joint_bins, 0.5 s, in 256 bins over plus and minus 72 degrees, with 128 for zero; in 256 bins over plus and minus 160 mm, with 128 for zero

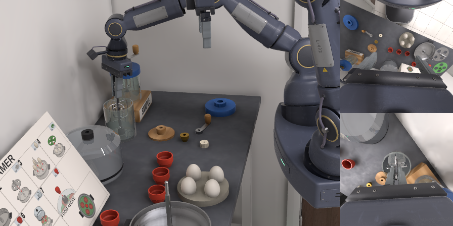R joints 4 52 -4 52 -12 69 -40, 653 -283 161, 10 8 -99, 60 -80 0, 9. L joints -61 29 -21 67 -5 99 41, 376 -33 429, 0 0 -100, 0 100 0, 110. Torso joints 578. Base. Camera 479 1388 951, 0 -89 -47, -100 3 -7

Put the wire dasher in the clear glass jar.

128 128 128 129 128 126 128 0 128 128 128 128 128 128 128 255 128 128 128 128
